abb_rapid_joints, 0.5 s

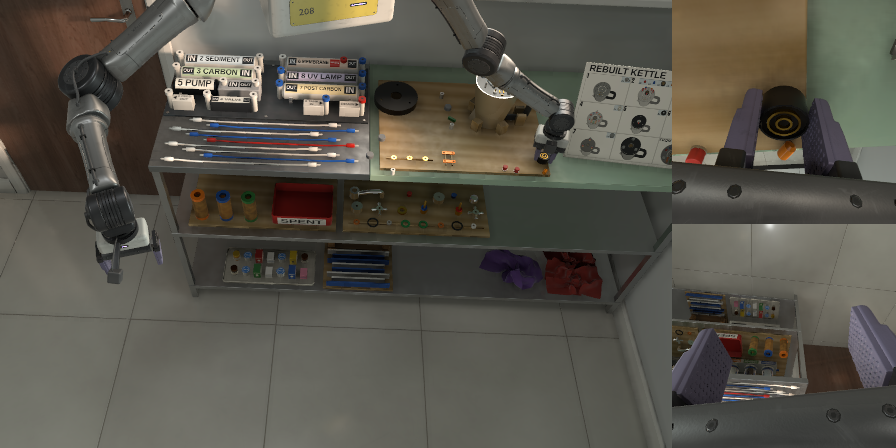R joints 33 62 -36 82 67 -87 8, 490 -539 365, 0 0 -100, 0 -100 0, 94. L joints 0 29 48 36 22 -60 85, 170 682 35, 0 0 -100, 53 85 0, 34. Torso joints 694. Base. Camera 1278 -337 1456, -57 17 -80, 26 97 2
T_ROB_R: MoveAbsJ [33.1,62.3,-36.0,81.8,67.2,-87.1,8.3], vmax, fine, tool0;
T_ROB_R: g_MoveTo 94.0;
T_ROB_L: MoveAbsJ [0.0,29.2,48.3,35.5,22.0,-59.9,84.8], vmax, fine, tool0;
T_ROB_L: g_MoveTo 34.3;
Set_torso [693.6];
Set_base [0.0,0.0,0.0];

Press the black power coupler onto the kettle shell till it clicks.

T_ROB_L: MoveAbsJ [-6.2,25.7,50.0,52.8,22.3,-70.4,88.8], vmax, fine, tool0;
T_ROB_L: g_MoveTo 27.9;
Set_base [-0.1,-0.1,0.0];
